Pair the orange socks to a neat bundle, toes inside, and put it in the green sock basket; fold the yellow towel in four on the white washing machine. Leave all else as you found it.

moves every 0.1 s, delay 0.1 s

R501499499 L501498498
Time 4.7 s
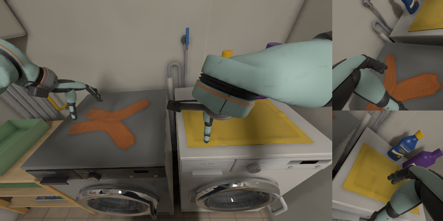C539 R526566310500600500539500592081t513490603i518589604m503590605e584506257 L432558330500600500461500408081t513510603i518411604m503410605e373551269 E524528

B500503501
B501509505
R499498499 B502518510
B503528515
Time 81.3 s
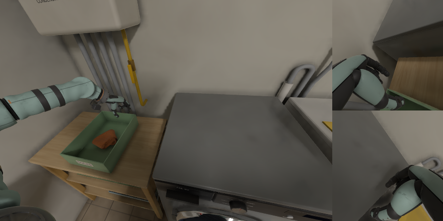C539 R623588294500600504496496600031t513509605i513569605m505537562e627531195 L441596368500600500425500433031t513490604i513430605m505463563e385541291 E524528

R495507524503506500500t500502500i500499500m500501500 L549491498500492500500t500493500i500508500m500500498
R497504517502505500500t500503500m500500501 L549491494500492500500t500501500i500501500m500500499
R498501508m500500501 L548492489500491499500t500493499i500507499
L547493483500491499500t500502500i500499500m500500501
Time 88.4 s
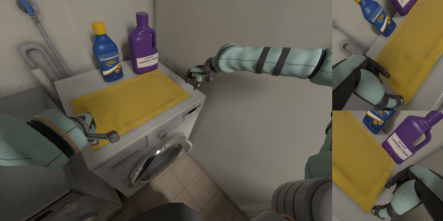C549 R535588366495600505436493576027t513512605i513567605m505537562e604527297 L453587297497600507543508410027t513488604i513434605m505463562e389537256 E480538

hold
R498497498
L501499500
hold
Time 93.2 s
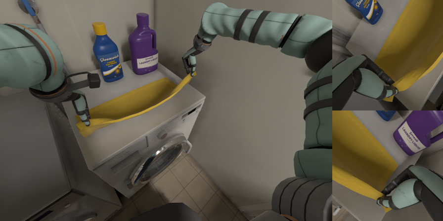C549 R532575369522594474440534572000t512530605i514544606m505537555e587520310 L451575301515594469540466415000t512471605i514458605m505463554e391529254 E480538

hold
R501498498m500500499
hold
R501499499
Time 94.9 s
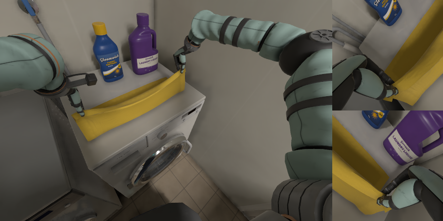C549 R521580383513598485437519575000t512530605i514544606m505538552e580526315 L440580314509598483553481417000t512470605i514458605m505462553e389533254 E480538

R481526523508499506500 L480526520508494505500
R484527519507499505500 L482527517507494504500
R486527516506500504500 L485527514506495504500
R488525513505500504500 L488526511505496503500
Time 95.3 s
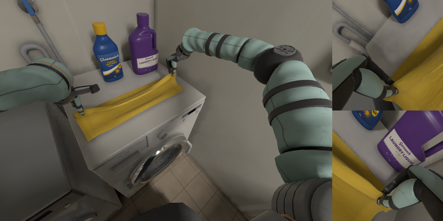C549 R513592393504600495435507576000t512530605i514544606m505538552e572535319 L431592323504600494562493421000t512470605i514458605m505462553e389542255 E480538

R491523510504500503500 L490523509504497502500
R493520507503500502500 L493519507503498502500
R495516504502500501500i503484494 L496516504503499502500i503514494
R498508501t501510497i502491497m500500502 L497508501t502489497i502507497m500501502
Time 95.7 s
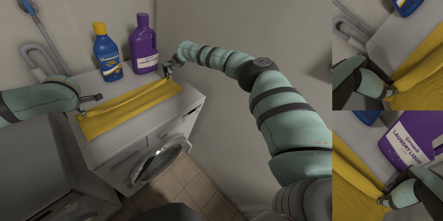C549 R509601398501600499435501576000t512530605i514544606m505538552e566544321 L427601327501600499565498424000t512470605i514458605m505462553e389550255 E480538

R500500499501500501500t501499499i500504500m500500505 L499500499t501501499i499494500m500500505
R500496498t500491499i498516501m500499509 L500496499t501509499i499485500m500501509
R500496498t500491499i498519500 L501496499t501511499i498485499
R500496498t500491499i498518499 Lm500501503
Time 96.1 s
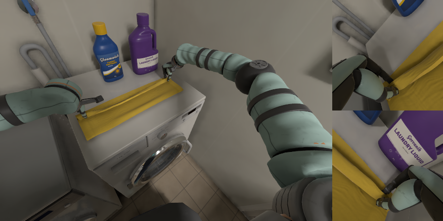C549 R509603398500600500435500576006t512525605i513550607m505537559e565546321 L426603328500600500565500424006t513474604i513448605m505463560e389551256 E480538

Rt500496500i500505497m500500502 L500498499t500504500i500495500m500500502
Rt500499500i500500499 Li500499500m500500501
Ri500497500
Li500501500
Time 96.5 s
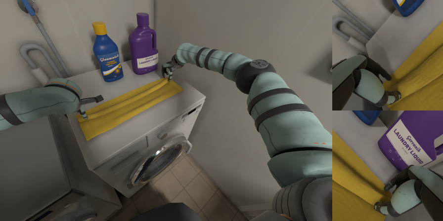C549 R509603398500600500435500576016t512519604i513560605m505536562e565545321 L426603328500600500565500424016t513480604i513441605m505464562e389551255 E480538

hold
R500497498 L500497499
R500491498 L501491498
R500484497t500498500i500503500e498491499 L502484498t500504500i500496500
R500483494503500502500t500493500i500507500 L504484498503501502500t500507500i500493500
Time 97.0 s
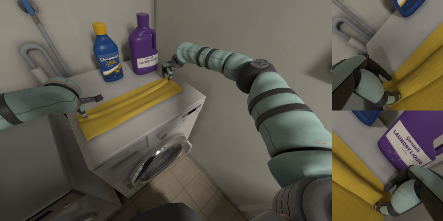C549 R509602398500600500435500576015t512520604i513559606m505536562e565545321 L426602328500600500565500424015t513480604i513441605m505464562e389550255 E480538

R500486490506500504500 L507486498506503504500
R500487487508500506500 L511487497508505506500
R500487486508500507500 L513488497508506507500
R500490488506500507500 L511490498507505506500
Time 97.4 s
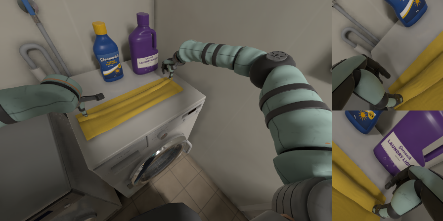C549 R508595395494600508435490575025t512514604i513565606m505537562e573538319 L429595328494600508561510422025t513487604i513435605m505464562e389548256 E480538

R500493491505500505500 L507493498505503504500
R499496494 L504496499503501502500
L501498499
hold
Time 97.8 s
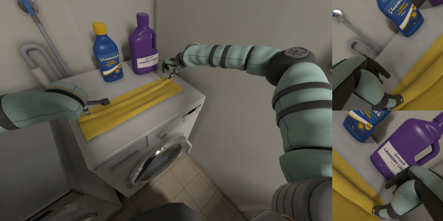C549 R508593392487598515436480574026t512513604i512566606m505537562e578535317 L432593328488598516556520420026t513487604i513434605m505464562e390547257 E480538

hold
R497499495502499502500 L505499501502501501500
R494500490504499504500 L511501504504502502500
R490503484506499505500 L518503508506502504500
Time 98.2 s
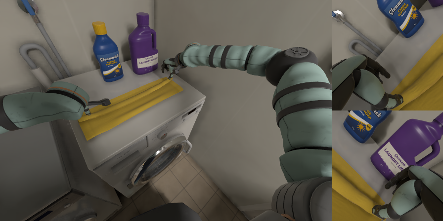C549 R507593392486598516436479574026t512513604i512566606m505537562e579535317 L433593328488598518556521420026t513487604i513434605m505464562e391548257 E480538

R486505480507498506500 L523504510508502506500
R486505480507497508500 L523504510509503506500
R488505483507497508500 L520504509509503505500
R491507487506498505500 L515508506506502503500
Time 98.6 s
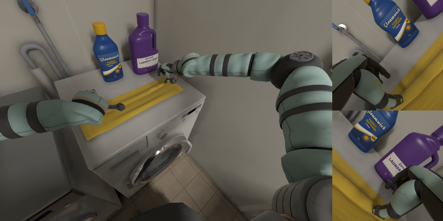C549 R502595385477594525437466569026t512513604i512566606m505537562e583538316 L441595333481594529551534421026t513487604i513434605m505464562e397552264 E480538

R494509492 L509511504503501502500
R496512495 L503512502
R497512498 L500512500501500500500
R498507500 L498507500
